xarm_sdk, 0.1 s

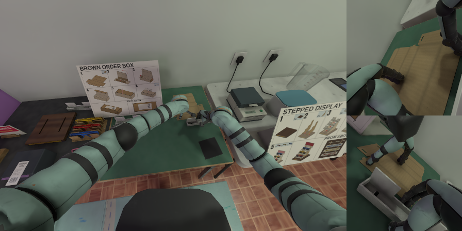R 542 -159 745, -3 13 -99, 99 17 0, 36, tips 13 15 104, 18 63 105, 4 63 105. L 620 -56 742, 4 8 -100, -96 27 -1, 81, tips 13 11 103, 18 -89 104, 3 -89 105. Base. Head 0 45. Camera 151 -1 1340, 59 0 -81, 0 -100 0
right.set_servo_cartesian([541.9, -159.2, 745.4, -179.8, -7.6, 99.5])
right.set_gripper_position(377)
right.move_thumb(12.7, 15.1, 104.3)
right.move_index(17.5, 63.4, 105.3)
right.move_middle(3.7, 63.4, 105.1)
left.set_servo_cartesian([619.7, -56.0, 741.6, -179.2, 4.8, -105.5])
left.set_gripper_position(850)
left.move_thumb(12.6, 10.8, 103.1)
left.move_index(17.8, -88.8, 104.3)
left.move_middle(2.9, -89.4, 105.1)
base.move(0.0, 0.0, 0.0)
head.move(0.1, 45.0)

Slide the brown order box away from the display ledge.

right.set_servo_cartesian([542.5, -159.4, 745.1, -179.8, -7.6, 99.5])
right.set_gripper_position(300)
right.move_thumb(12.7, 18.7, 104.4)
right.move_index(17.5, 58.4, 105.3)
right.move_middle(3.7, 58.4, 105.1)
left.set_servo_cartesian([619.2, -55.3, 738.3, -180.0, 4.7, -105.6])
left.move_thumb(12.8, 10.9, 103.5)
left.move_index(17.8, -89.0, 104.5)
left.move_middle(3.9, -90.4, 105.7)
base.move(0.0, 0.1, 0.0)
